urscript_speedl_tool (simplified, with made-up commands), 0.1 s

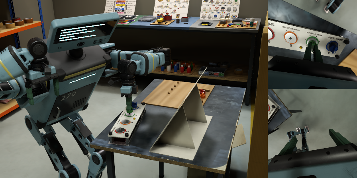R -387 512 1224, -1 100 0, -67 -1 -74, 109. L -50 686 1477, 1 100 0, 25 -1 97, 9. Base. Camera 776, -1 37 93, 100 4 0

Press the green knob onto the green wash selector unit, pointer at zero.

right: speedl(in_tool([0.000, 0.000, 0.000, 0.00, 0.00, 0.00]), a=5)
right: rq_move(2)
left: speedl(in_tool([-0.003, 0.000, 0.017, 0.00, 0.00, 0.00]), a=5)
left: rq_move(255)
set_base([0.000, 0.000, 0.00])
